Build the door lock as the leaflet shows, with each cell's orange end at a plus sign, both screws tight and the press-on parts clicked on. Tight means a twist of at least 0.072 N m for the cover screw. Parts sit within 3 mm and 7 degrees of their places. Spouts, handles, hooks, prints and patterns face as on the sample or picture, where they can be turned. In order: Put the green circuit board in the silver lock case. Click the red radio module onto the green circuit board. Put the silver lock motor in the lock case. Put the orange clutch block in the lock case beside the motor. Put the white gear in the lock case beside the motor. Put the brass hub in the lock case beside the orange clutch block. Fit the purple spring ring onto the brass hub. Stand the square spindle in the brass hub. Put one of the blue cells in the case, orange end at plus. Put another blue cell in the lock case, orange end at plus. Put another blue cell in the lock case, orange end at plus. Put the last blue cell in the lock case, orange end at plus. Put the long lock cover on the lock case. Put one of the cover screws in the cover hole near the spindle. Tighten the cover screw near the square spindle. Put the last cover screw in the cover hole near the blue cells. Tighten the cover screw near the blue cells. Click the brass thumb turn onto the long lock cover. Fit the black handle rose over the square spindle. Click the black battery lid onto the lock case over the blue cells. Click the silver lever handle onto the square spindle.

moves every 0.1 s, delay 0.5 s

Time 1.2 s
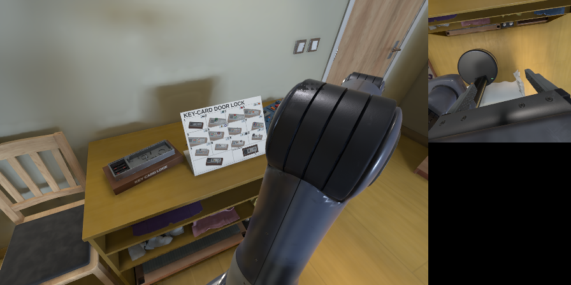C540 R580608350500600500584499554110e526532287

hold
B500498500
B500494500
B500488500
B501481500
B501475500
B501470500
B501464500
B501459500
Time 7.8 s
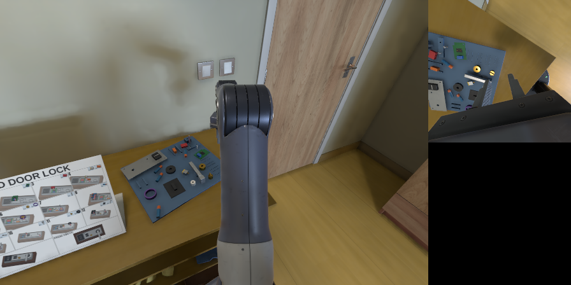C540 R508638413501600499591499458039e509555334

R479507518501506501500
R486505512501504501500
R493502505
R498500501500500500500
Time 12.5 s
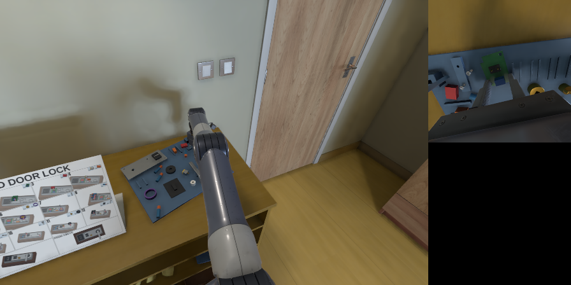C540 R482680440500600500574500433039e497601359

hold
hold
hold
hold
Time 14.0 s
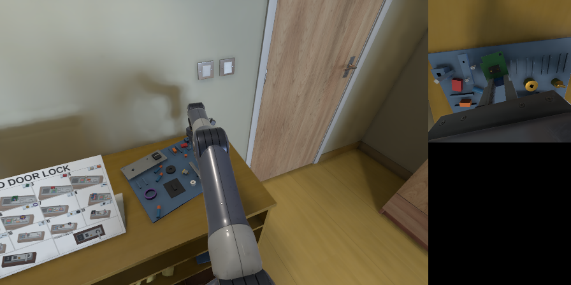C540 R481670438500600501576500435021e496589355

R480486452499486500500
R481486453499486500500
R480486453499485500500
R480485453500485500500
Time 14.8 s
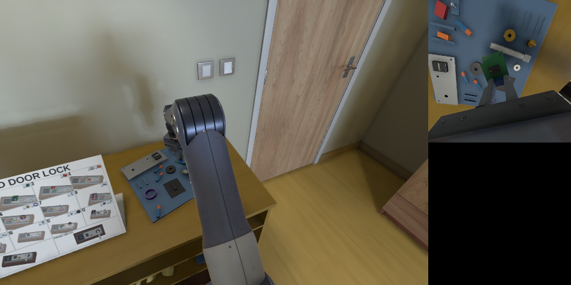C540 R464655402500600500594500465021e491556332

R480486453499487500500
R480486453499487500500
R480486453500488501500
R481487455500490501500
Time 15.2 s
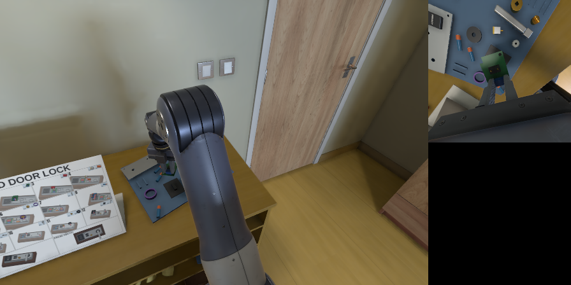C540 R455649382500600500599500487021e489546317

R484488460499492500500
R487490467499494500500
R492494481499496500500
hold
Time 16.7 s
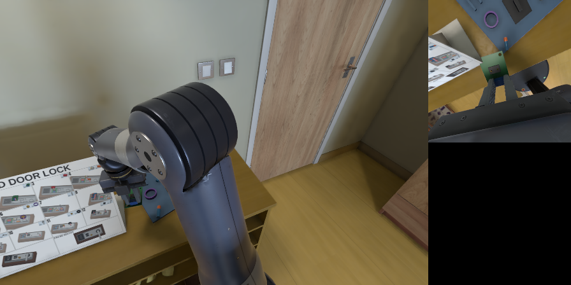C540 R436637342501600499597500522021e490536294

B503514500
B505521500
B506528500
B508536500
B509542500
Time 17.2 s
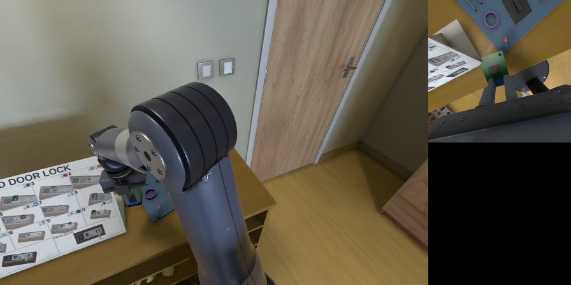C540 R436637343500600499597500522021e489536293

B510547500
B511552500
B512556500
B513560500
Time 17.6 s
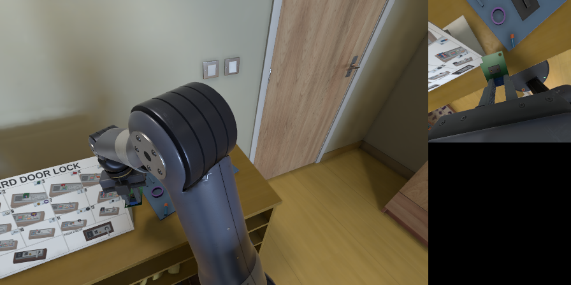C540 R436637343500600499597500522021e488536293

B514564500
B514566500
B514569500
B515569500
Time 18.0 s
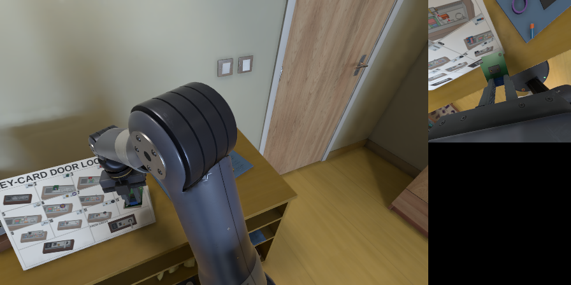C540 R436637343500600499597500522021e490536293

B515570500
B514568500
B514566500
B514565500
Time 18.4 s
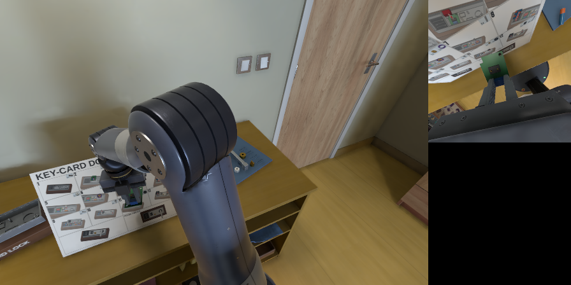C540 R437637343501600499597500522021e487536292

B513561500
B512557500
B512553500
B510548501
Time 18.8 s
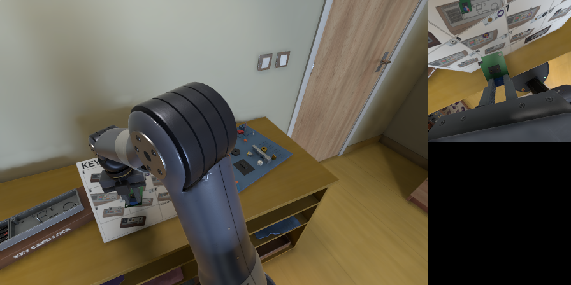C540 R437637343501600499597500522021e490536294

B509542500
B508536500
B506530500
B505523500
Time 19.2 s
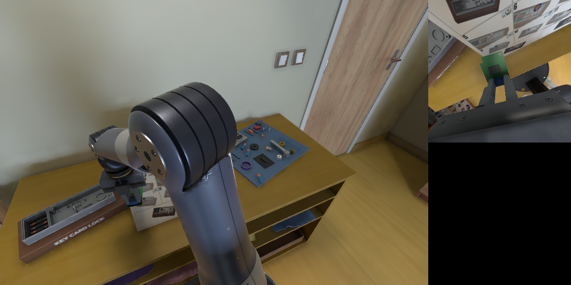C540 R437637343501600499597500522021e488536293

B503515500
B502508500
hold
hold
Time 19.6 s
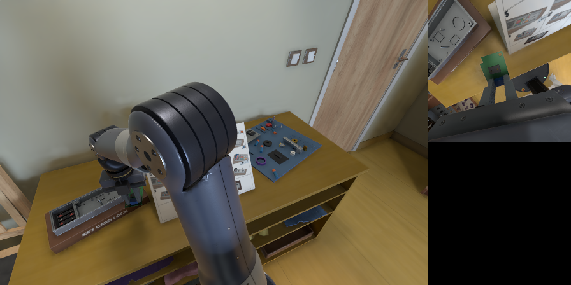C540 R437637343501600499597500522021e489536293

hold
hold
R494501502500499500500
R486503505500497500500
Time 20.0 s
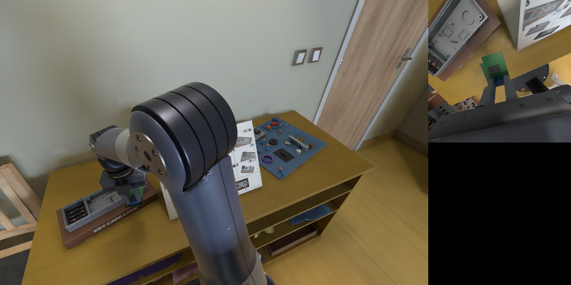C540 R437637343501600499597500522021e491536294

R477507508500495500500
R469509510500492501500
R462511512500489501500
R458511514500488500500
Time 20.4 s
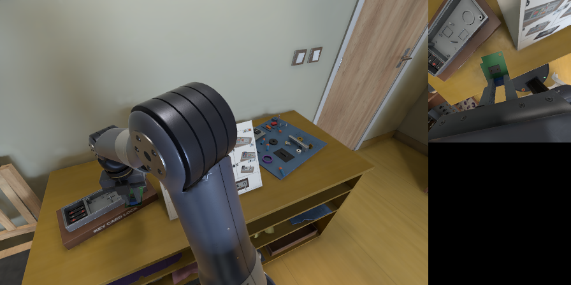C540 R436637343501600499597500522021e489536294

R457512514500487500500
R457513514500486501500
R458515514500487501500
R462517513500489501500
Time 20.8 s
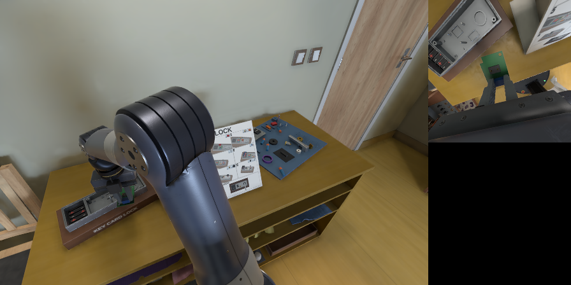C540 R424641347500600499595500532021e479542301

R470519510500491501500
R479520507501493501500
R490517503
R498513501
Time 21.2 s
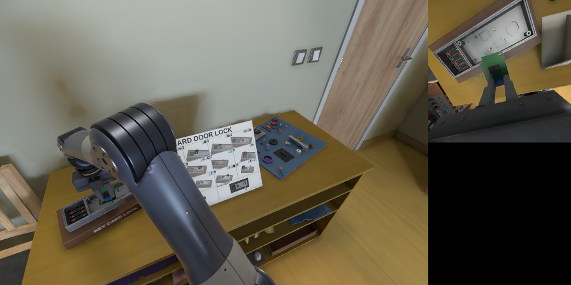C540 R405647353501600499586500550021e464554308

R502507500
hold
hold
hold
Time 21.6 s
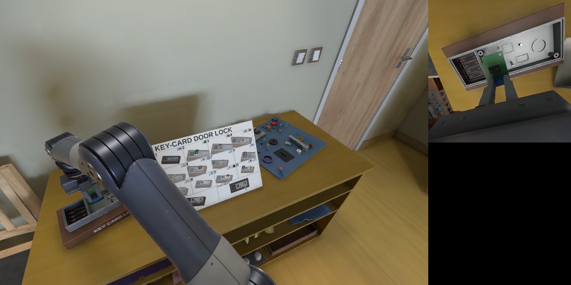C540 R394654357501600499580500560021e457563312

hold
hold
hold
R501498499
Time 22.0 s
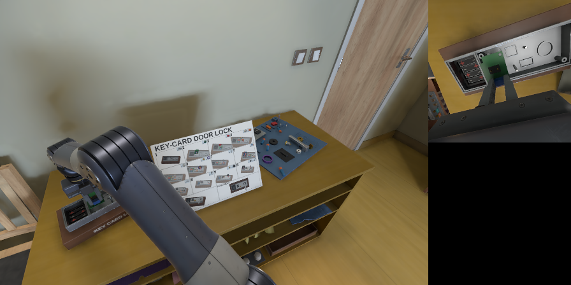C540 R393658358500600500580500561021e456564313

hold
hold
R502499500
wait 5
R501503501
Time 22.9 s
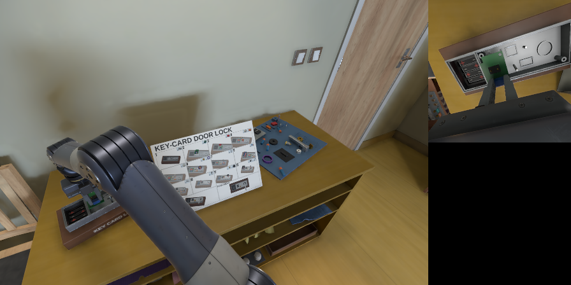C540 R393658357500600500580500561021e456564313

R501508502
R501511502
R501511501
R502511500
R502510500
R501510500
R501508500
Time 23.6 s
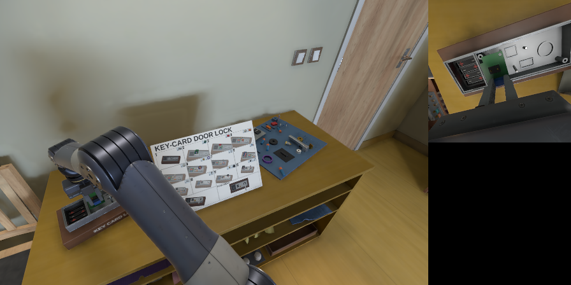C540 R393661358500600500580500561021e455566314

R501504500
hold
hold
hold
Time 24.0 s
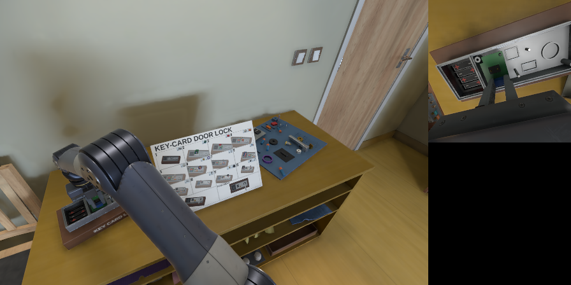C540 R393666358500600500580500561021e454568315

R501500499
R501502499
R501503499
R501502500
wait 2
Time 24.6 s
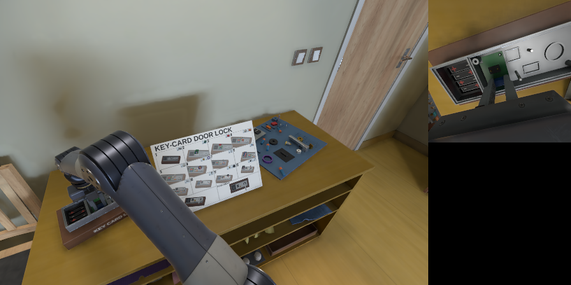C540 R393668359500600500580500561021e453568315

R502499500500499500510
R502499500500499500507
hold
R501499499
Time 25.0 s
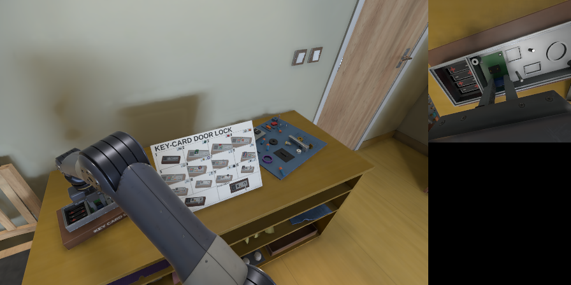C540 R393669358500600500580500561021e453569315

hold
hold
R501499500
hold
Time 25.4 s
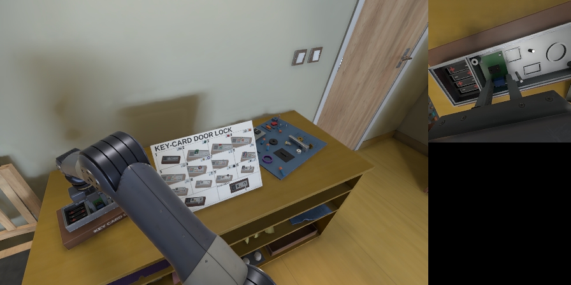C540 R393669359501600500579500561028e453569315

hold
R501494500
R501488500
R502481499
R503475499500501501500
R511469496501502501500
R521464493502502501500
R529465489502502501500
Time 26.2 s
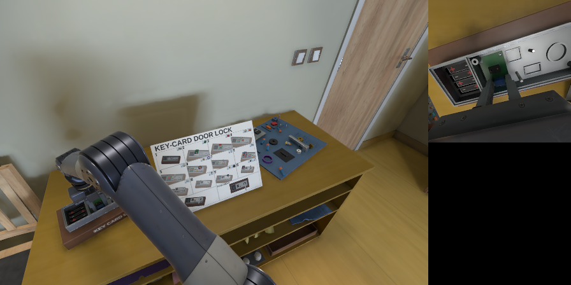C540 R393668358501600500579500561028e454568315

R534469487502503501500
R538472485502503500500
R538475486502503500500
R534478487
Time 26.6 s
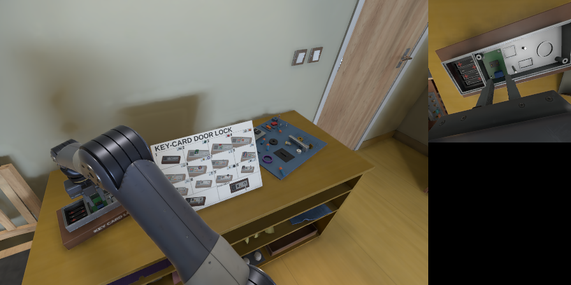C540 R396656357500600501580500560028e460559311

R527483490501502501500
R516490494
hold
hold
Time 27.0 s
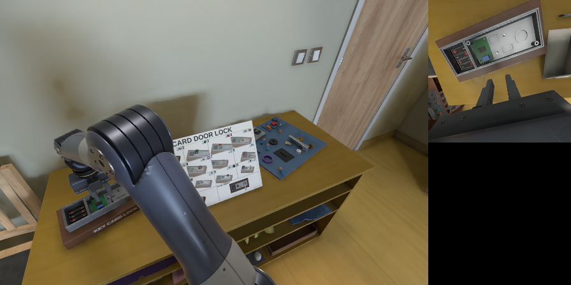C540 R411643351498600504583499556028e474545302

hold
R501499500
hold
B500498500
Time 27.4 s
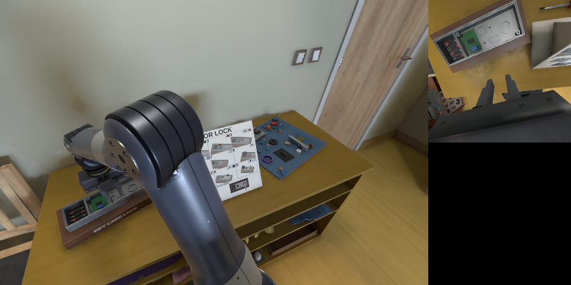C540 R420637348497600506584499554028e481540298

B499494500
B498487500
B497480500
B496473500
B495467500
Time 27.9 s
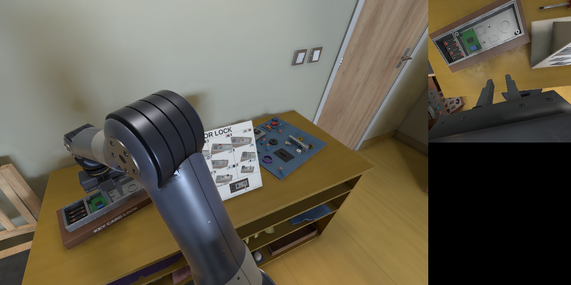C540 R420637348498600506584499554028e481540298

B494461500
B493455500
B492450500
B491445500
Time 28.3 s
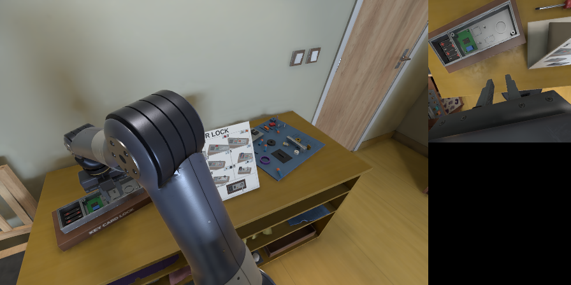C540 R420637348498600506584499554028e481540298

B490440499
B490437499
B490435500
B490433500
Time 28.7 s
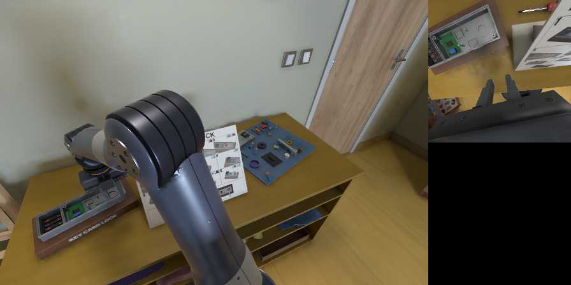C540 R420637348498600506584499554028e481540298

B489430500
B489430500
B489429500
B489429499
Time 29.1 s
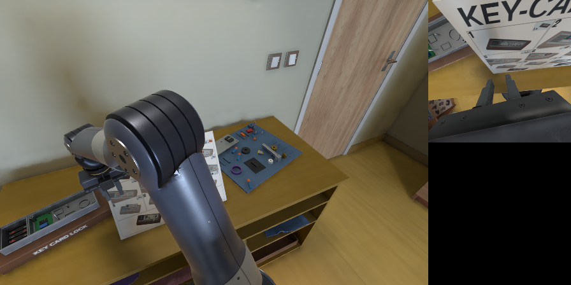C540 R420637348498600506584499554028e484540299

B489431499
B489432500
B490436500
B491438500
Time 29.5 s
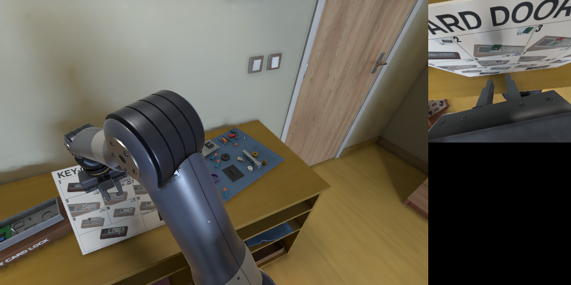C540 R420637348498600506584499554028e485540299

B491441500
B491445500
B492450500
B493456500
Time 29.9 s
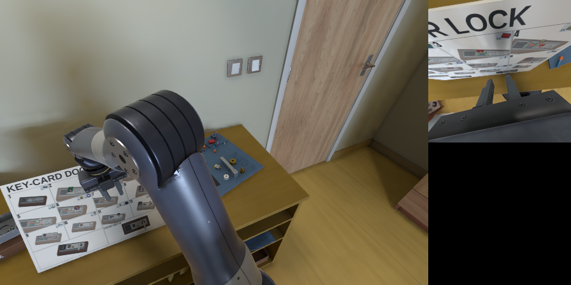C540 R420637348497600506584499554028e484540299

B494461500
B495468500
B496475500
B497481500
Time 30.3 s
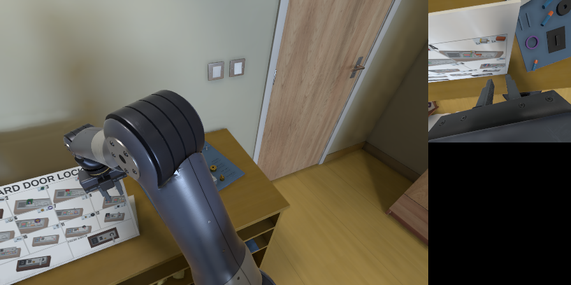C540 R420637348497600506584499554028e483540299

B498487500
B499494500
hold
hold
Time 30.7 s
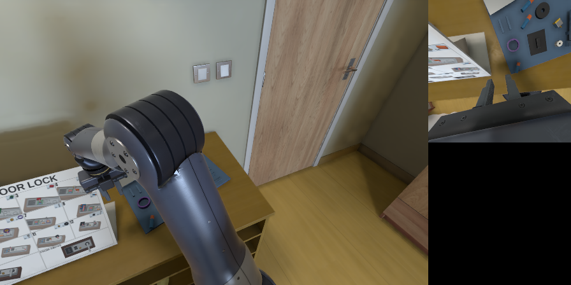C540 R420637348497600506584499554028e480540297

hold
hold
R504502508500500500512
R506505518501501500500
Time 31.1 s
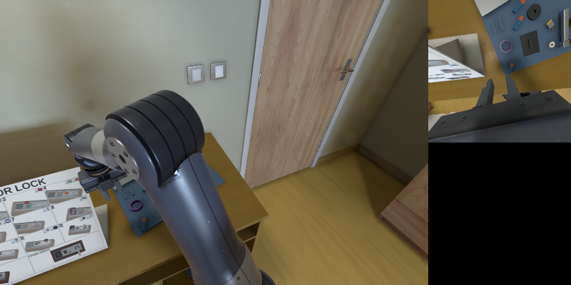C540 R420637348497600506584499554028e481540298

R510509530501502501500
R513511539501502501500
R515513547502502501500
R515514550502502501500
